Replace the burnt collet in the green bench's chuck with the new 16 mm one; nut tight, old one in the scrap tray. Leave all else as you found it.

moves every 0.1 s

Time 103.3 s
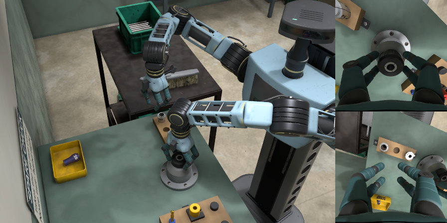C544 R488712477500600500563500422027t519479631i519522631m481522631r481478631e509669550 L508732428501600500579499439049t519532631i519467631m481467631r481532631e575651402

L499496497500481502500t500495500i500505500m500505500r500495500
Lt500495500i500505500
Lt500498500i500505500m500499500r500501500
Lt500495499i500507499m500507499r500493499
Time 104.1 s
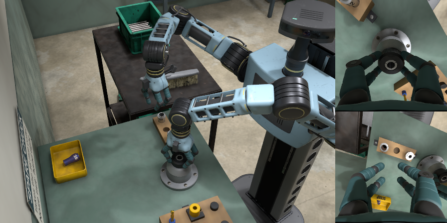C544 R488712478500600500563499422027t519479631i519522631m481522631r481478631e509669550 L507731428499600500588500453036t520526630i519473631m481473631r481527631e577648409

L502500499500557500500e495516469
L502499499500568500500t499477492i500535485m500533486r500466486
L501499499500573500500t499475491i500538482m500537483r500463483
L501499499500575500500i500539481
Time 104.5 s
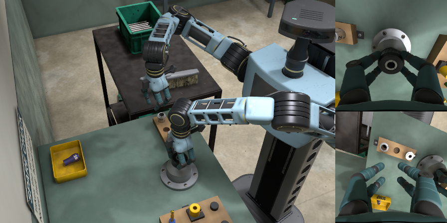C544 R488712478500600500563499422027t519479631i519522631m481522631r481478631e509669550 L507731428499600500540501408036t520525630i519473631m481474631r481527631e576652400

L501499499499575500500
L501500499499576500500
L501500499499576500500
L501500499500576500500
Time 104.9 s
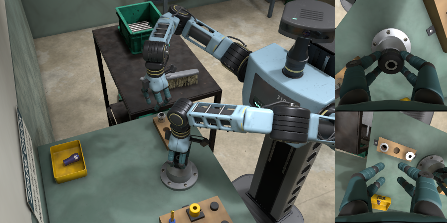C544 R488712478500600500563499422027t519479631i519522631m481522631r481478631e509669550 L507731428500600500459500409036t520525630i519473631m481474631r481527631e574657394

L501500499500575500500
L501500499500575501500
L502499499499575501500
L502499499499575501500
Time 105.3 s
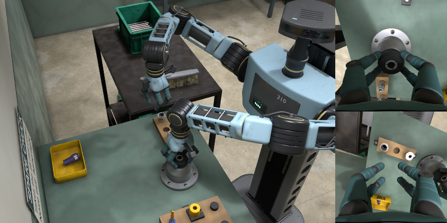C544 R488712478500600500563499422027t519479631i519522631m481522631r481478631e509669550 L507732428500600501405500469036t520525630i519473631m481474631r481527631e573662390

L501500499499575501500
L501500499500576501500e497511495
L501500499500576501500
L501500499500576501500
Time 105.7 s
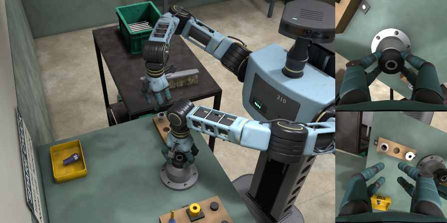C544 R488712478500600500563500422027t519479631i519522631m481522631r481478631e509669550 L507732428500600500413500550036t520525630i519473631m481474631r481527631e573665388

L501500499500575501500
L501500499500575501500
L501500499500575501500i501538481m501537482r501463482
L501500499500576501500t498475491i501538481m501536483r501462482
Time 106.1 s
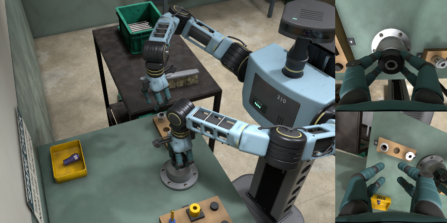C544 R488712478500600500563499422027t519479631i519522631m481522631r481478631e509669550 L507732428500600500478500598036t520526630i519474631m481474631r481527631e572669386

L501500499500576501500
L501500499500576501500i501538481m501536482r501462482e499508497
L502500499500575500500i501538481m501536482r501462482
L502500499500575500500i501538482m501536483r501463483
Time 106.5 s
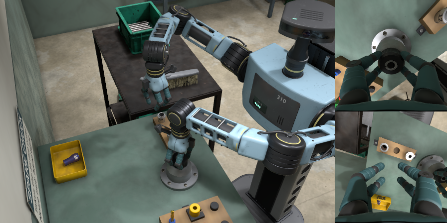C544 R488712478500600500563500422027t519479631i519522631m481522631r481478631e509669550 L507732428500600500549500587036t519526630i519474631m481474630r481527631e572672385

L502500499500575500500i501538481m501536483r501463482
L502500499500571500500i501538481m501536483r501463482
L502500499500562500500i501538481m501536483r501463482
L502500499500550500500i501538482m501536483r501463483
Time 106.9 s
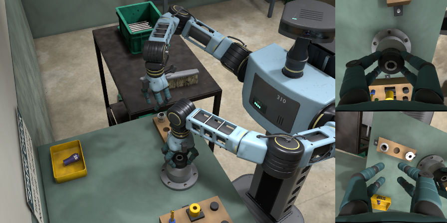C544 R488712478500600500563499422027t519479631i519522631m481522631r481478631e509669550 L507732428500600500599500516036t519526630i519474631m481474630r481527630e571675384

L502500499500539500500i501538482m501536483r501463483
L502500499500530500500i501538482m501536483r501463483
L501500499500523500500i501538481m501536483r501463482
L501500499500518500500i501538481m502536483r501463482
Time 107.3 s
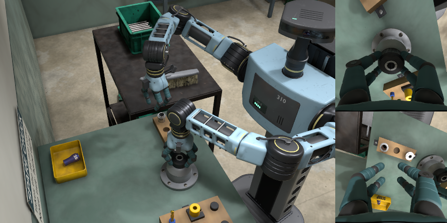C544 R488712478500600500563499422027t519479631i519522631m481522631r481478631e509669550 L507732428500600500598500479036t519526630i519474631m481474630r481527631e571676384

L502500499500514500500i502538481m502536483r502462482
L502500499500512500500i502538481m502536483r502462482
L501500499500500500500i502539481m502536483r502462482
Li502539481m502535483r502463482
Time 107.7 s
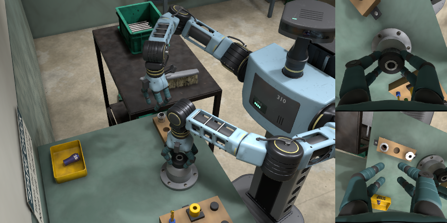C544 R488712478500600500563499422027t519479631i519522631m481522631r481478631e509669550 L507732427500600500595500469036t521525630i519473631m481475630r481527630e571677384

Li502539481m502535483r502463482
Li502539481m502535483r502463482
Li502539481m502535483r502463482
L501500499500500500500i502539481m502535483r502463482
Li502539481m502535483r502463482
Li502539481m502535483r502463482
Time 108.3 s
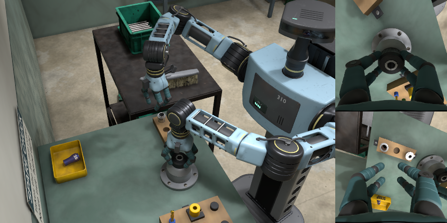C544 R488712478500600500563500422027t519479631i519522631m481522631r481478631e509669550 L507732427500600500596500473036t521526630i519473631m481475630r481526630e571677384

Li502539481m502535483r502463482
Li502539481m502535483r502463482
Lt499487497i501521494m501519494r501480494
Lt500499500i500499500m500499500r500499500
L502500500500500500500t500502500i500498500m500498500r500502500
L502500500500499500500t500504500i500496500m500496500r500504500
L501498500t499511500i500491500m500490500r500510500
L501494500t499515500i500486500m500485500r500515500
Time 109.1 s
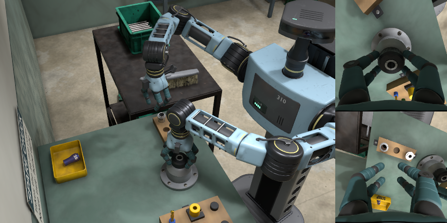C544 R488712478500600500563500422027t519479631i519522631m481522631r481478631e509669550 L507732427500600500597500474051t521534631i519466631m481468631r481533631e571676384

L502485501500499500500t498512500i500489500m500488500r500511500
L503472500500498501500t498505500i500495500m500494500r500506500
L507459496500496501500r500501500
L514450490500494500500
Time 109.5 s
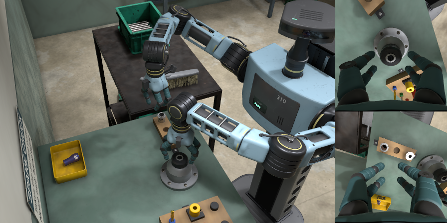C544 R488712478500600500563499422027t519479631i519522631m481522631r481478631e509669550 L508723427499600500597501476067t519542631i519459631m481459631r481541631e572673384

L526449481500492500500
L538456472500491500500
L547468465500490500500
L550481462500490499500
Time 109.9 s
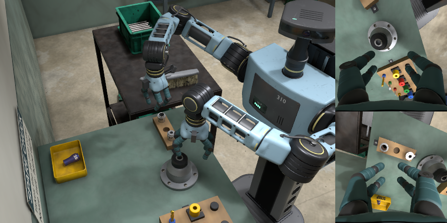C544 R488712478501600500563499422027t519479631i519522631m481522631r481478631e509669550 L519710418498600500599502486067t519542631i519459631m481459631r481541631e580667376

L546491466500491499500
L536497473500493499500
L524499483e521499484
L514500491
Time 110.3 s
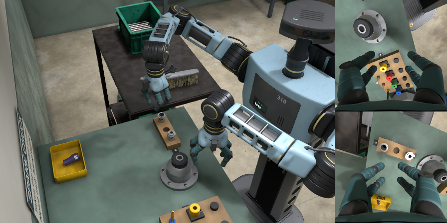C544 R488712478500600500563499422027t519479631i519522631m481522631r481478631e509669550 L529708410498600500600501493067t519542631i519459631m481459631r481541631e591667366

L507500496500499499500
hold
hold
L501500500
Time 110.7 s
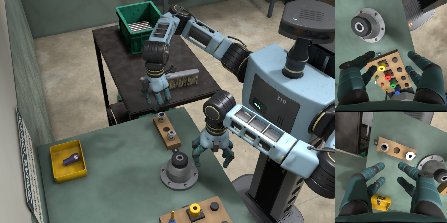C544 R488712478500600500563500422027t519479631i519522631m481522631r481478631e509669550 L530708409499600500600501494067t519542631i519459631m481459631r481541631e592666365

hold
hold
hold
hold
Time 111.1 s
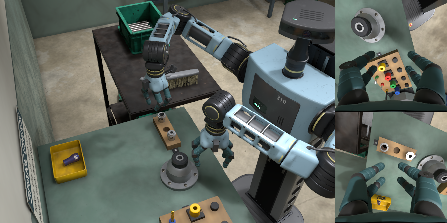C544 R488712478500600500563500422027t519479631i519522631m481522631r481478631e509669550 L530708409499600500600501494067t519542631i519459631m481459631r481541631e592666365

hold
hold
hold
hold
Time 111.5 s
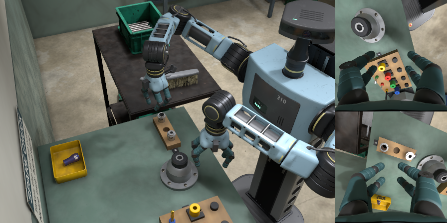C544 R488712478500600500563500422027t519479631i519522631m481522631r481478631e509669550 L530708409499600500600501494067t519542631i519459631m481459631r481541631e592666365

done
